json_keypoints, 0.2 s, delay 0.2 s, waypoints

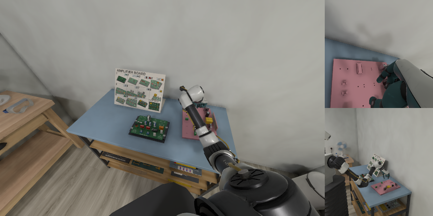R 482 -506 107, 0 0 -100, 34 -94 0, 20, tips 15 22 124, 15 72 125, 6 43 74, -10 40 66, -21 40 59. Base. Head -26 41. Camera 84 -41 636, 65 -32 -68, -44 -90 1
{"arm": {"points": [481.8, -505.8, 226.9, 475.4, -487.1, 106.9, 488.9, -524.9, 106.9], "thumb": [14.6, 22.4, 124.1], "index": [15.5, 72.1, 125.4], "middle": [6.3, 43.0, 73.9], "ring": [-9.8, 40.5, 66.0], "little": [-21.5, 39.5, 59.2]}, "base": [0.0, 0.0, 0.000], "head": [-0.450, 0.720]}

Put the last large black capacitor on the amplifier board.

{"arm": {"points": [447.5, -600.5, 216.9, 450.4, -580.4, 96.9, 444.9, -620.4, 96.9], "thumb": [14.7, 21.7, 124.2], "index": [15.4, 71.9, 125.4], "middle": [6.3, 43.0, 74.1], "ring": [-9.9, 40.7, 65.7], "little": [-20.9, 39.6, 58.8]}, "base": [-0.1, 0.2, 0.000], "head": [-0.448, 0.721]}
